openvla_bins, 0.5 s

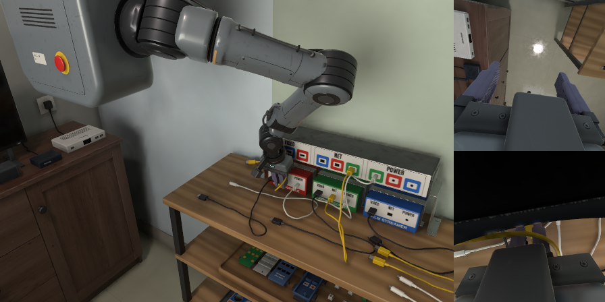R 182 106 1199, 25 70 67, 80 25 -55, 14. L -399 -304 1373, 5 89 46, 80 24 -55, 94. Base. Camera 704, -5 -89 -46

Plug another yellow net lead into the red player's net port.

136 120 137 131 129 125 20 128 128 128 128 128 128 255 128 128 128
